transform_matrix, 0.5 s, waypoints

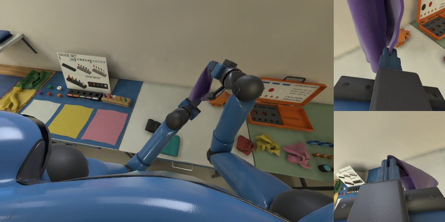R 572 -99 1316, 87 33 -37, 15 -89 -43, 4. L 517 -82 1125, 81 -46 -37, -57 -79 -25, 3. Base. Head 10 58. Camera 98 12 1668, 52 9 -85, 17 -98 0
right matrix: 0.469 0.151 0.870 0.572 -0.319 -0.890 0.326 -0.099 0.824 -0.431 -0.369 1.316; gripper: 0.004
left matrix: 0.175 -0.565 0.806 0.517 -0.412 -0.786 -0.462 -0.082 0.894 -0.251 -0.371 1.125; gripper: 0.003
base: 0.000 0.000 0.000
head: 0.174 1.013

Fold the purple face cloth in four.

right matrix: 0.551 -0.053 0.833 0.558 -0.561 -0.762 0.323 -0.117 0.617 -0.645 -0.450 1.295; gripper: 0.000
left matrix: 0.106 -0.633 0.767 0.506 -0.581 -0.665 -0.469 -0.054 0.807 -0.396 -0.438 1.113
head: 0.176 1.013
